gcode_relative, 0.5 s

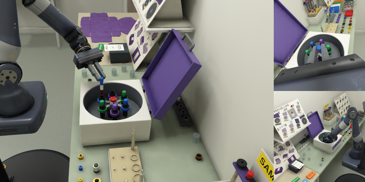R 421 -25 216, 45 -76 -46, -86 -51 0, 15. Base. Camera 400 -862 792, 16 78 -61, 99 -16 6

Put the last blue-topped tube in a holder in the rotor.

G91 G1 X0.1 Y-3.0 Z-2.9 A0.0 B0.0 C0.0 S9.7
